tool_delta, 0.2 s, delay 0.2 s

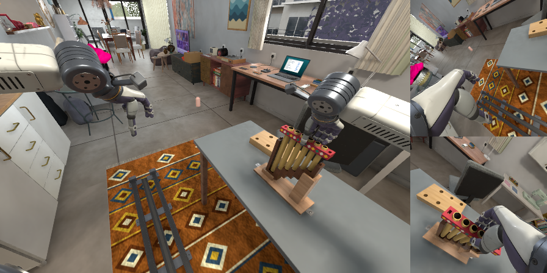R 351 327 401, -4 100 4, 83 1 56, 24, tips 16 25 124, 23 65 126, 5 64 125, -12 63 122, -27 61 109. L -207 267 418, 0 100 3, -16 3 -99, 89, tips 14 5 125, 23 -99 125, 7 -99 125, -10 -40 66, -22 -39 59. Base. Camera 1359, 0 61 79, 100 0 0

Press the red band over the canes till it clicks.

R499500510500500500485t501540482i498477491m500488496r501492497l499499500 L500500500500500500501t500500500i500500501m500500500r500500500l500500500 B500500500
